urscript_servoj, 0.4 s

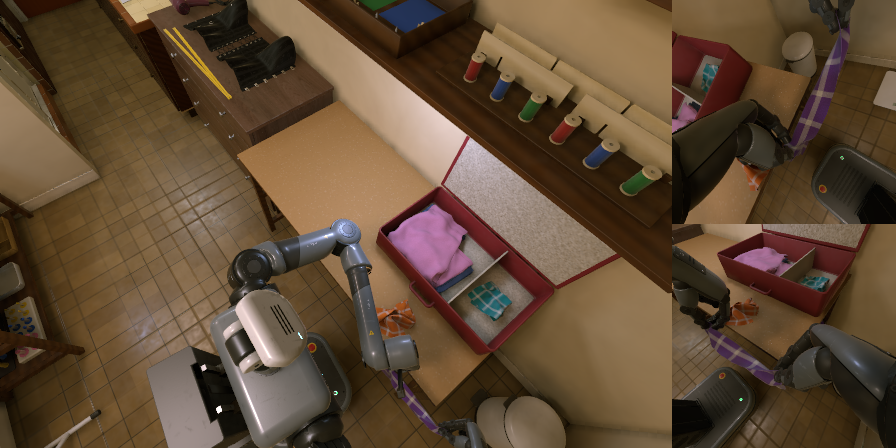R joints -48 90 24 105 -52 61 156, 350 -352 170, -44 38 -81, 87 39 -29, 0, tips 18 43 124, 24 52 125, 6 42 122, -14 43 56. L joints 71 17 -76 117 61 -94 88, 324 -150 152, -41 17 -90, -82 35 44, 0, tips 17 -41 123, 25 -59 123, 6 -49 125, -14 -43 56. Torso joints 659. Base. Camera 132 -132 1218, 24 40 -88, 86 -51 0
servoj([-0.8428, 1.5781, 0.4169, 1.8374, -0.9153, 1.0569, 2.7151]) # right
rq_move(255) # right
set_thumb([0.018, 0.043, 0.124]) # right
set_index([0.024, 0.052, 0.125]) # right
set_middle([0.006, 0.042, 0.122]) # right
set_ring([-0.014, 0.043, 0.056]) # right
servoj([1.2418, 0.3030, -1.3317, 2.0501, 1.0717, -1.6385, 1.5276]) # left
rq_move(255) # left
set_thumb([0.017, -0.041, 0.123]) # left
set_index([0.025, -0.059, 0.123]) # left
set_middle([0.006, -0.049, 0.125]) # left
set_ring([-0.014, -0.043, 0.056]) # left
set_torso([0.659])
set_base([0.000, 0.000, 0.0000])

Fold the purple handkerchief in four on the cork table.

servoj([-0.8060, 1.5876, 0.3796, 1.8270, -0.8909, 1.0096, 2.7076]) # right
set_thumb([0.022, 0.077, 0.105]) # right
set_index([0.022, 0.030, 0.115]) # right
set_middle([0.006, 0.032, 0.115]) # right
set_ring([-0.013, 0.042, 0.057]) # right
servoj([1.2437, 0.3294, -1.3379, 2.0534, 1.0313, -1.6153, 1.5110]) # left
set_thumb([0.022, -0.074, 0.106]) # left
set_index([0.024, -0.047, 0.118]) # left
set_middle([0.006, -0.031, 0.114]) # left
set_ring([-0.013, -0.043, 0.056]) # left
set_base([0.000, 0.000, 0.0003])
